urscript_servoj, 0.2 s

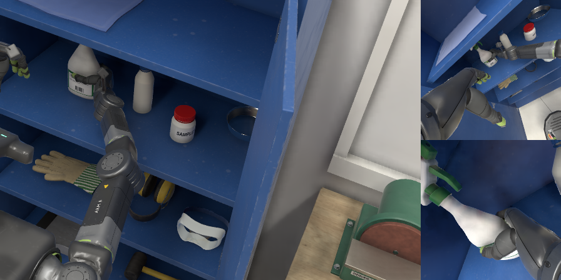R joints 98 -10 -117 32 -130 -2 -29, 725 193 82, 21 96 -17, 98 -21 0, 55, tips 15 11 124, 21 80 125, 4 81 125, -12 82 122, -27 87 109. L joints 135 39 -68 102 101 -114 66, 335 160 281, 0 0 -100, -100 0 0, 96, tips 15 12 123, 21 -106 124, 4 -106 125, -13 -107 122, -28 -104 102. Torso joints 334. Camera -614 -611 1174, 74 20 -64, 38 -91 15
servoj([1.7080, -0.1744, -2.0443, 0.5609, -2.2620, -0.0358, -0.5056]) # right
rq_move(110) # right
set_thumb([0.015, 0.011, 0.124]) # right
set_index([0.021, 0.080, 0.125]) # right
set_middle([0.004, 0.081, 0.125]) # right
set_ring([-0.012, 0.082, 0.122]) # right
set_little([-0.027, 0.087, 0.109]) # right
servoj([2.3506, 0.6839, -1.1910, 1.7766, 1.7685, -1.9925, 1.1541]) # left
rq_move(0) # left
set_thumb([0.015, 0.012, 0.123]) # left
set_index([0.021, -0.106, 0.124]) # left
set_middle([0.004, -0.106, 0.125]) # left
set_ring([-0.013, -0.107, 0.122]) # left
set_little([-0.028, -0.104, 0.102]) # left
set_torso([0.334])

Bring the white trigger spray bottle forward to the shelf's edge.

servoj([1.7080, -0.1738, -2.0408, 0.5638, -2.2629, -0.0333, -0.5075]) # right
rq_move(153) # right
set_thumb([0.016, 0.029, 0.122]) # right
set_index([0.021, 0.072, 0.124]) # right
set_middle([0.004, 0.078, 0.124]) # right
set_ring([-0.012, 0.080, 0.122]) # right
set_little([-0.027, 0.086, 0.109]) # right
